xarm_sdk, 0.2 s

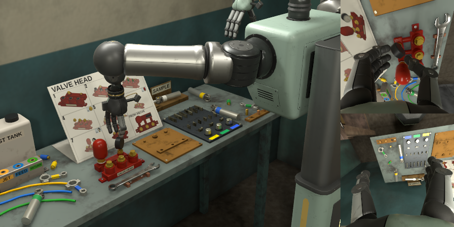R 476 -241 396, 0 0 -100, 0 100 0, 126, tips 0 -75 145, 23 74 147, 0 74 147, -23 74 147. L 542 354 117, 6 -1 -100, -97 22 -6, 30, tips 0 25 145, 23 -24 147, 0 -22 147, -23 -24 146. Base. Camera -693 1105 873, 70 -57 -43, -64 -77 -3
right.set_servo_cartesian([475.8, -240.8, 396.0, -179.9, -0.1, 180.0])
right.set_gripper_position(850)
right.move_thumb(0.0, -75.3, 145.1)
right.move_index(23.0, 73.7, 146.7)
right.move_middle(0.0, 73.7, 146.7)
right.move_ring(-23.0, 73.7, 146.7)
left.set_servo_cartesian([541.6, 354.2, 117.0, -176.6, 0.0, -103.0])
left.set_gripper_position(200)
left.move_thumb(0.0, 25.1, 144.7)
left.move_index(23.0, -23.7, 146.6)
left.move_middle(0.0, -22.3, 146.6)
left.move_ring(-23.0, -24.0, 146.5)
base.move(0.0, 0.0, 0.0)

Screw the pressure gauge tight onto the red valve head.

right.set_servo_cartesian([475.5, -240.6, 396.1, -179.9, -0.1, 180.0])
left.set_servo_cartesian([541.2, 354.8, 116.0, -176.6, -0.1, -92.0])
left.set_gripper_position(203)
left.move_thumb(0.0, 24.8, 144.7)
left.move_index(23.0, -23.3, 146.7)
left.move_middle(0.0, -23.0, 145.8)
left.move_ring(-23.0, -23.5, 146.4)
base.move(0.1, 0.0, 0.0)
